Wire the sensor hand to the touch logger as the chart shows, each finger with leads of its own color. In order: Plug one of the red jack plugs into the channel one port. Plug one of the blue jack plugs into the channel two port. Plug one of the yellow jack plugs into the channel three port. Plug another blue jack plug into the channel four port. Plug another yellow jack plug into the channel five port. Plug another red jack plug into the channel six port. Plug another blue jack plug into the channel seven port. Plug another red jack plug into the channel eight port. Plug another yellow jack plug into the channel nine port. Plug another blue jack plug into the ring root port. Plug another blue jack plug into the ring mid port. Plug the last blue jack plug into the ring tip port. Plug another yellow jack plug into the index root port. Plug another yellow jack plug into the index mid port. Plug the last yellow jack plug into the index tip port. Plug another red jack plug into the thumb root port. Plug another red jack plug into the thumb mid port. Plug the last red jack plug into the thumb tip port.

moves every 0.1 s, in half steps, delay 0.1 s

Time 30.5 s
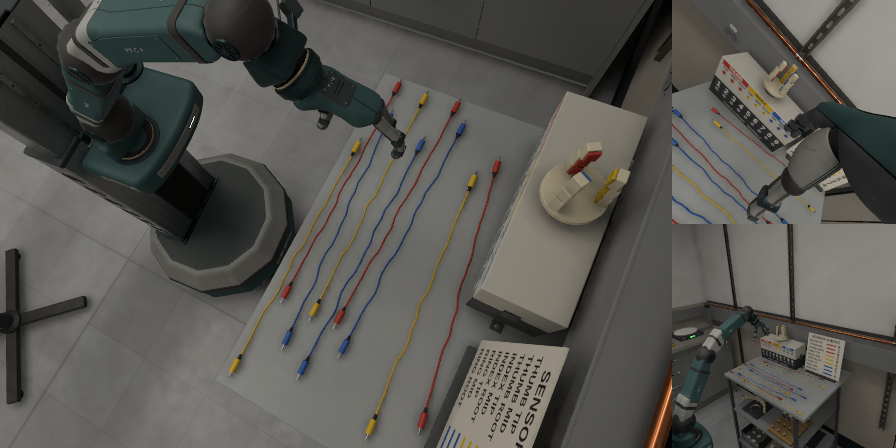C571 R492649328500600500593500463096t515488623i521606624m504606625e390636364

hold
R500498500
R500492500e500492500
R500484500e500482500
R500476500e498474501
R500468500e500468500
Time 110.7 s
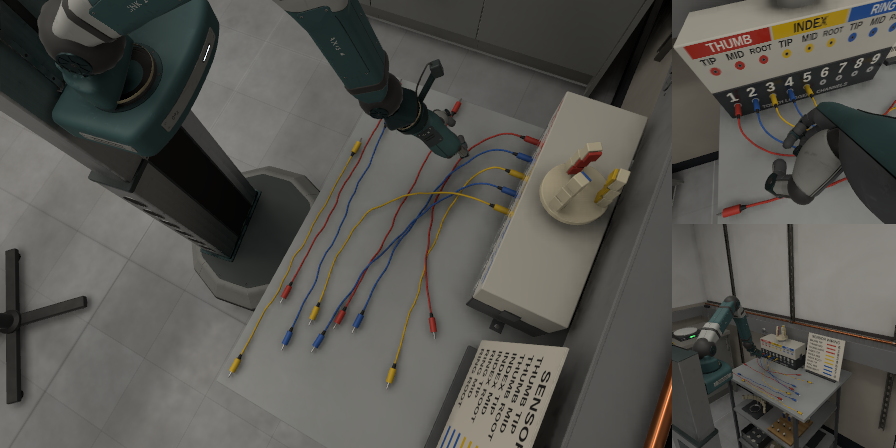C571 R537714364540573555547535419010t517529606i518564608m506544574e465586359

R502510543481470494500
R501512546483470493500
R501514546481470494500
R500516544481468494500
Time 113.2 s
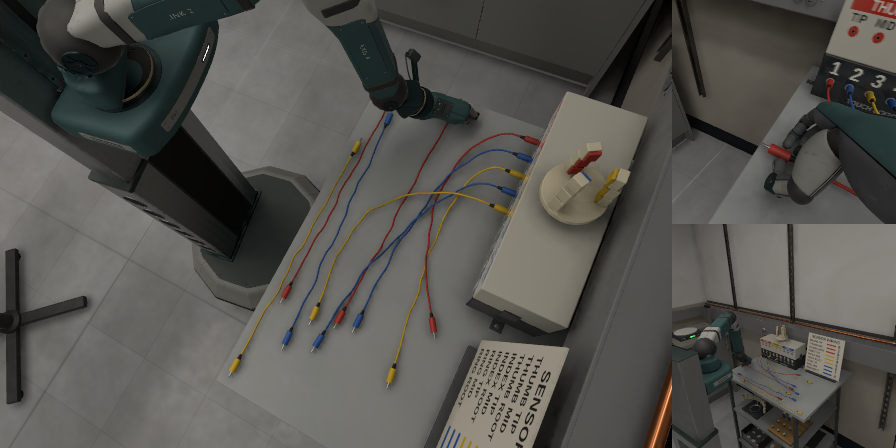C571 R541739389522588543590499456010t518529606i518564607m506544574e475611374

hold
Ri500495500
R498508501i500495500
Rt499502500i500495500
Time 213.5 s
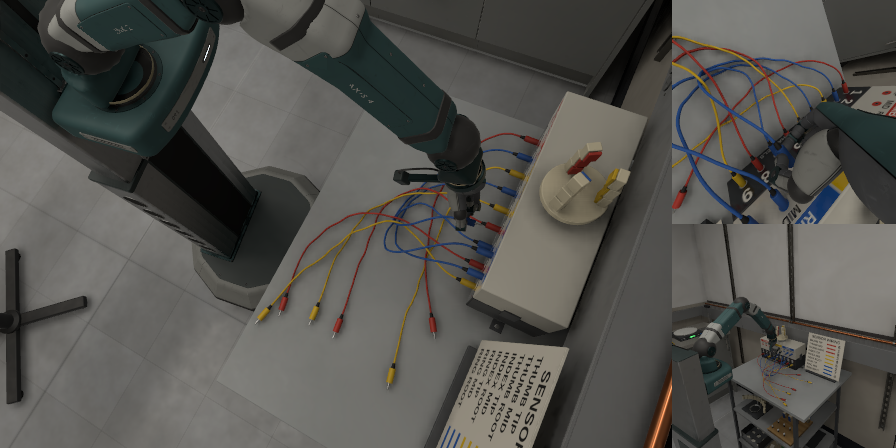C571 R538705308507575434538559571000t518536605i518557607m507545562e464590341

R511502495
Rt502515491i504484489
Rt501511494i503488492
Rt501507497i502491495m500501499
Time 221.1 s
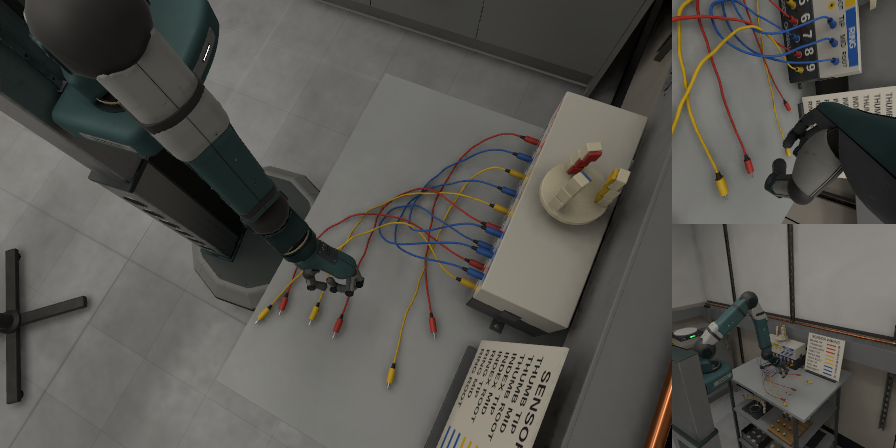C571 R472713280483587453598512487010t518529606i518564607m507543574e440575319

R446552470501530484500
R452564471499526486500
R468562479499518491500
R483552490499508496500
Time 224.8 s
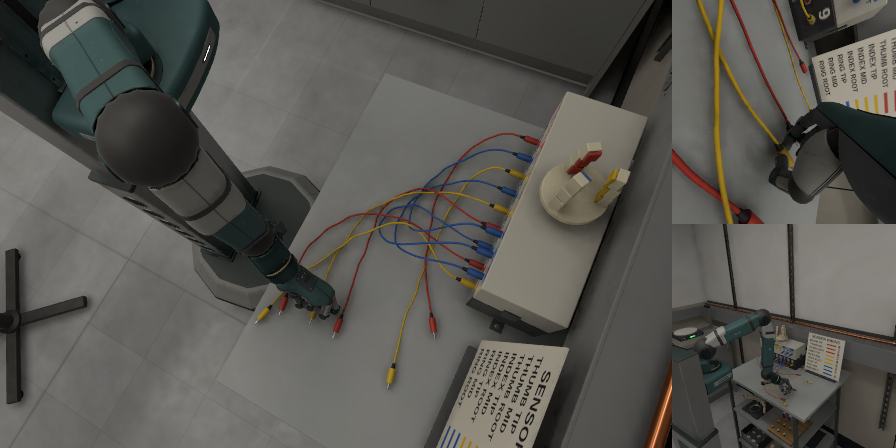C571 R462732276485589456595501468000t517536606i519558608m507543565e441592306

R531418556500476510500t502510495i501490494
R537432567499470513500t502511494i500488493m500501499
R539446571498466514500t502513492i500487491
R540456572498466514500t503516491i503485490
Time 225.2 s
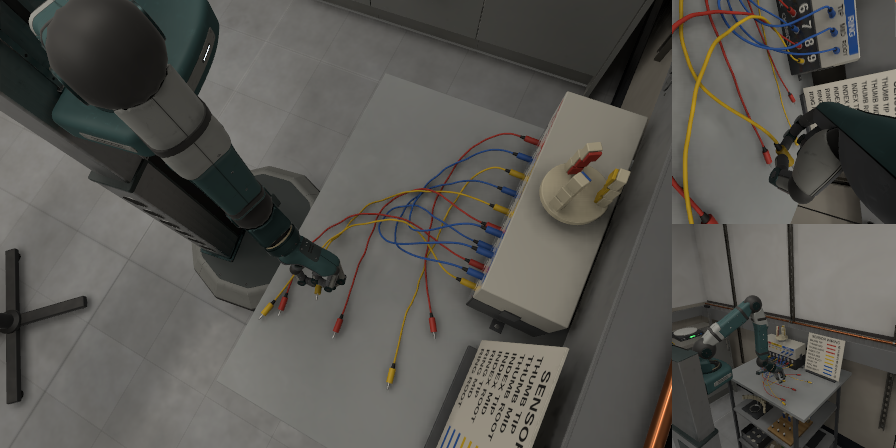C571 R467716286486587453598507483001t517536606i519558608m507545562e441579316

R542462571499466516500t503517489i504483488
R542468568499466516500t503518489
R541470564498466514500
R543472563498466514500
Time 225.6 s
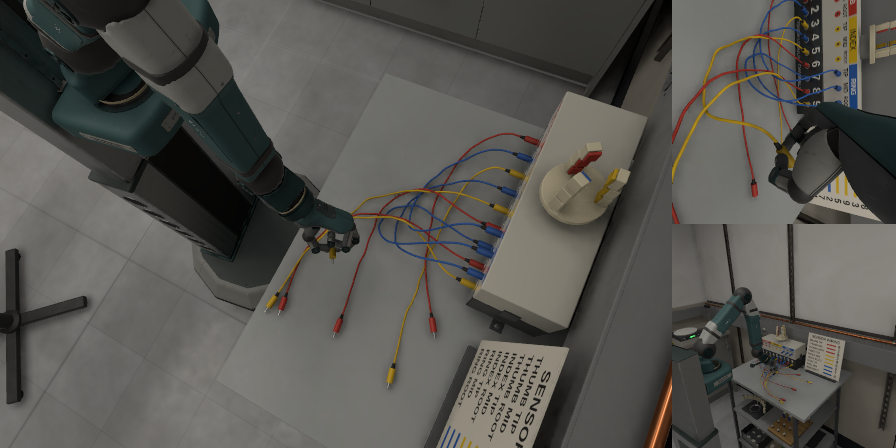C571 R476707302490585448597519512000t518536605i518558607m507545562e442567332

R543476560498466514500
R544478557495466514500
R546480553495464514500t502516491i504484489
R548482549496466515500t502517490
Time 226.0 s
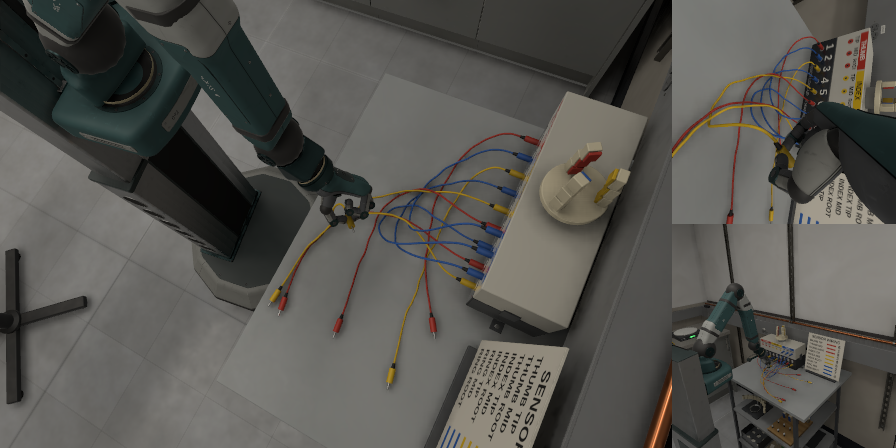C571 R484702312495582444590528533000t518536605i518558607m507545562e442564340

R551484547496466515500t501513493i503486491
R555488542495466514500t501509496i502490494m500500499
R560492535493466515500t501508496i502491494
R567496528495468516500t501509496i502490494
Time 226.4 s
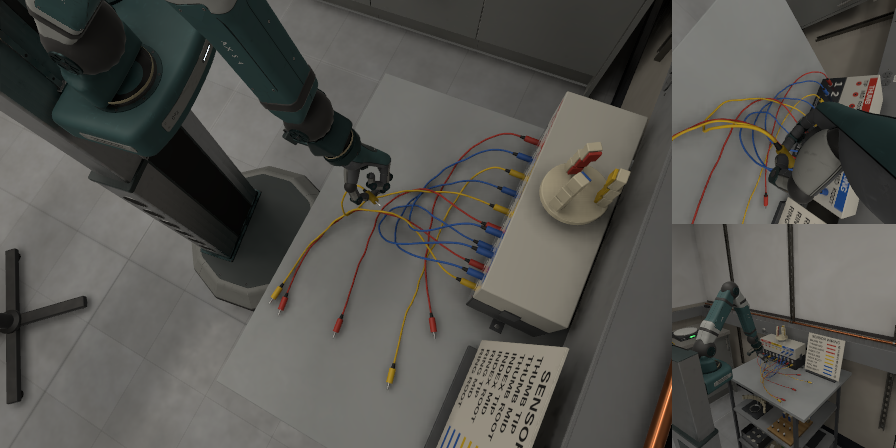C571 R496699322502579439573541555001t518536606i518558607m507545562e444563348

R574498520495468516500t501511494i502488492m500500501
R585504512495468516500t502513493i503487491
R597508501495472516500t502515491i501485489
R602514488495476514500t504516491i498485489
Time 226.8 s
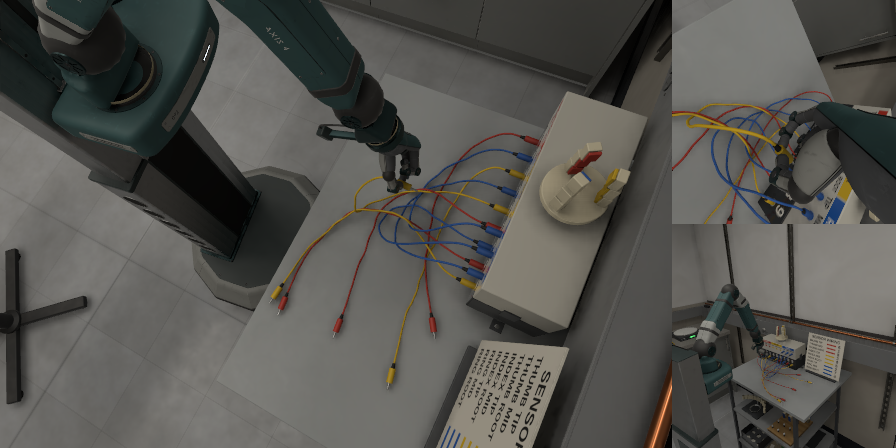C571 R511698326507577437554550567000t517536605i524557607m507545562e450567350

R600518477497482510500t504517490i502483487
R595520471497490507500i504483488
R590520467498494504500
R575518468
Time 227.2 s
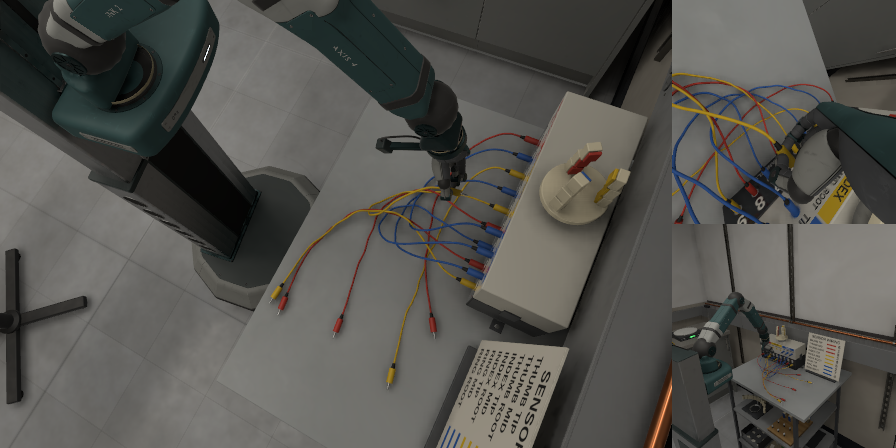C571 R535703320508576436539557572000t518536605i519558607m507545562e463585347

R556514474
R533508484
hold
Rt502516492i503484489
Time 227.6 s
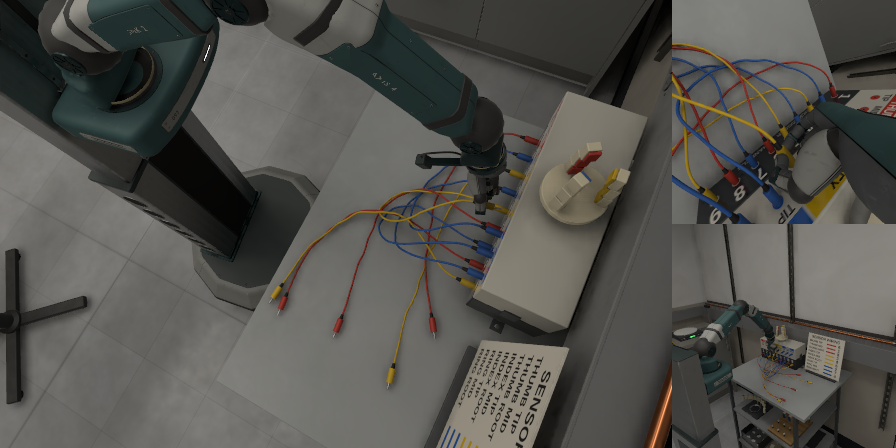C571 R545705316508576436538557572000t518536605i519558607m507545562e467593345

R500498500t502512495i503487492m500500499
Rt501508497i502491494
Rt501506498i501492495
hold
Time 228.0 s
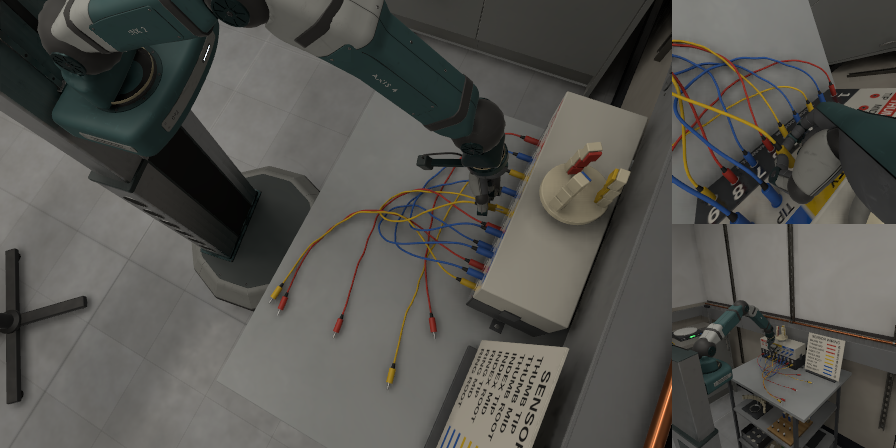C571 R546705316509576435539557572001t518536606i519558607m507545562e466592345

R504502495500494507500t501507497m500500501
R507506490499486516500
R507506490499486513500
Rt501509496i502491494
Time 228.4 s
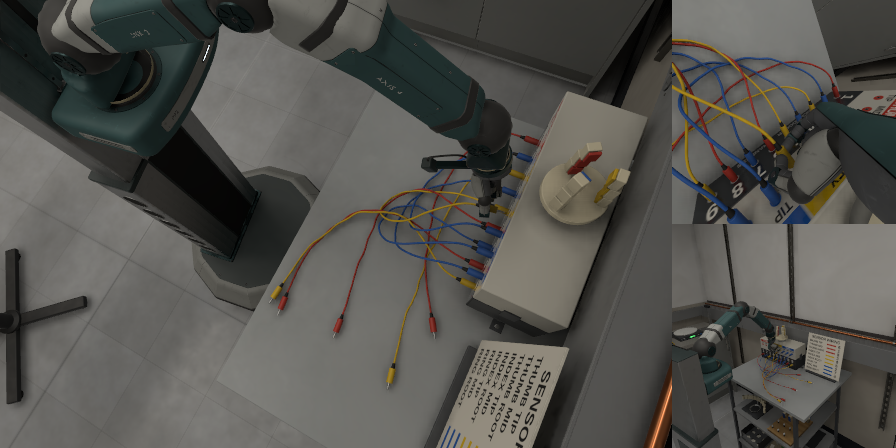C571 R546706315508576436532559574001t518535606i518558607m507545562e468595345

Rt501507497i502492495
hold
hold
R503502500500502500500
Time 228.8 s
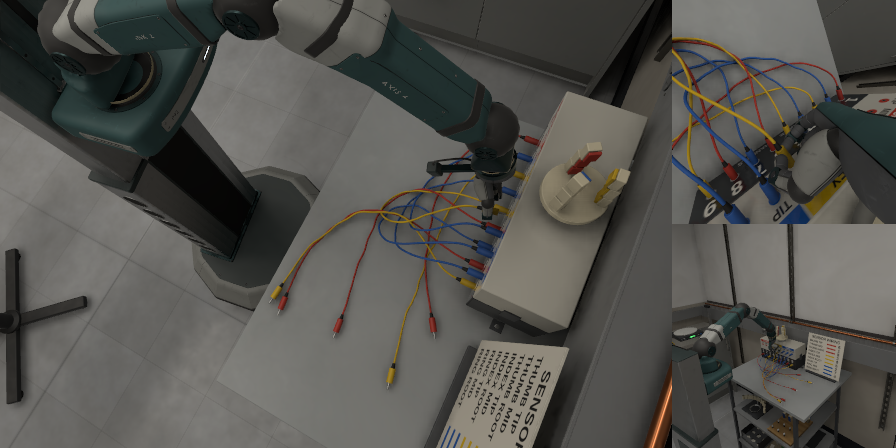C571 R547706314508576436528560575001t518535606i519558607m507545562e468597345

R504500502
R507500500
R509500496
R511500495
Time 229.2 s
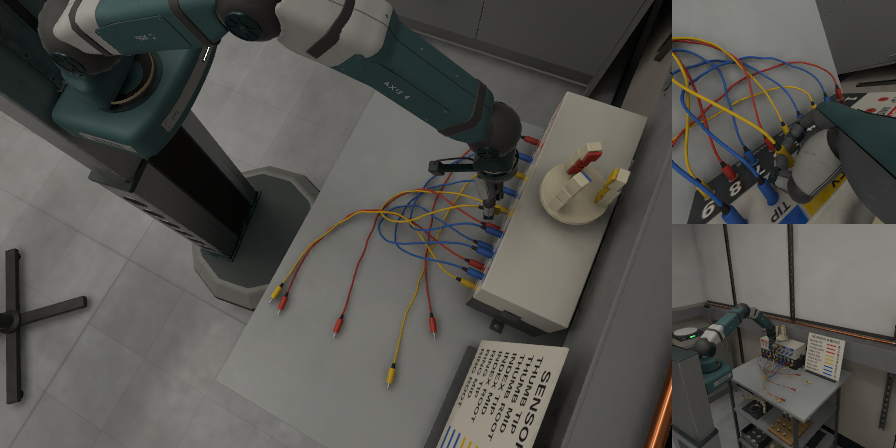C571 R548706314508576436529560575001t518535606i519558607m507545562e469598344

R509500496
R508498497t500508496i501491494
R509496499t500510495i501489493
R510494500t500513494i502487492
